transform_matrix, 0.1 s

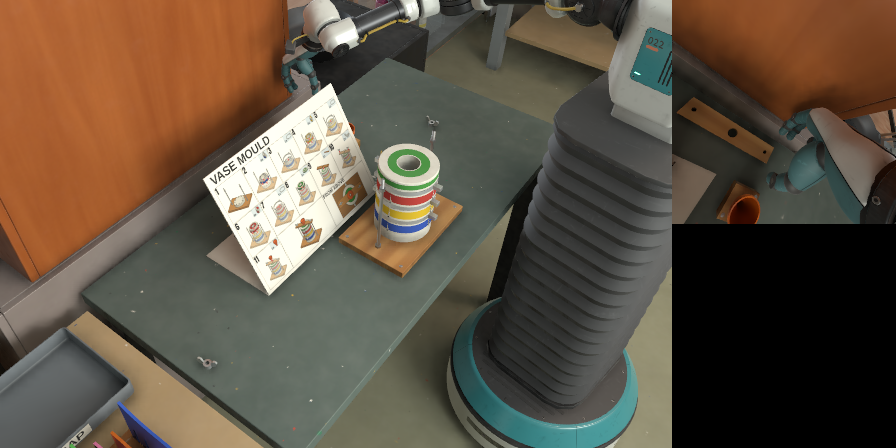R 297 -743 173, -6 22 -97, 14 -97 -22, 60, tips 14 10 124, 24 85 126, 7 84 125, -10 40 66, -21 39 60. Base. Camera 1218 333 1148, -48 -50 -72, -72 69 0
matrix: 0.989 0.136 -0.064 0.297 0.147 -0.965 0.217 -0.743 -0.033 -0.224 -0.974 0.173; gripper: 0.060; thumb: 0.014 0.010 0.124; index: 0.024 0.085 0.126; middle: 0.007 0.084 0.125; ring: -0.010 0.040 0.066; little: -0.021 0.039 0.060
base: 0.000 0.000 0.000

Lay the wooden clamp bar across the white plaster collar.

matrix: 0.991 0.136 -0.012 0.284 0.137 -0.983 0.122 -0.746 0.004 -0.123 -0.992 0.128; thumb: 0.015 0.010 0.124; middle: 0.007 0.085 0.125
